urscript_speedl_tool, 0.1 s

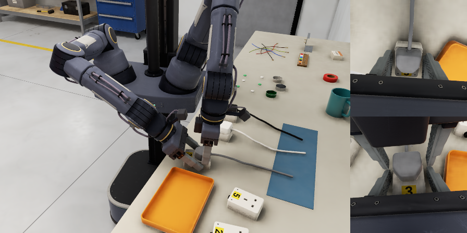R 77 591 674, 76 65 -10, -12 0 -99, 68. L 97 567 671, -7 100 1, -13 0 -99, 64. Camera 613, 0 55 84, 100 -1 0

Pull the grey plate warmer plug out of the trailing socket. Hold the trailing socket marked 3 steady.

speedl(in_tool([0.002, 0.002, 0.004, 0.00, 0.00, 0.00]), a=5) # right
rq_move(97) # right
speedl(in_tool([-0.001, -0.004, 0.003, 0.00, 0.00, 0.00]), a=5) # left
rq_move(106) # left
